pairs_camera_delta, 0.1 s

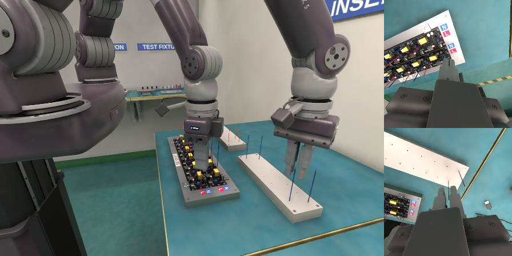R 220 89 387, 2 94 35, 71 23 -66, 12. L 23 84 435, 2 93 36, -32 34 -88, 0. Base. Camera 326, -2 -94 -35

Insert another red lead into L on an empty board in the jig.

R: position x=+0 y=+0 z=+0 rotation rx=-0.1 ry=+0.0 rz=+0.0 | L: position x=+0 y=-2 z=-1 rotation rx=-0.1 ry=+0.1 rz=-0.2 grip=-1 | base forward=+0 left=+0 turn_left=+0.0
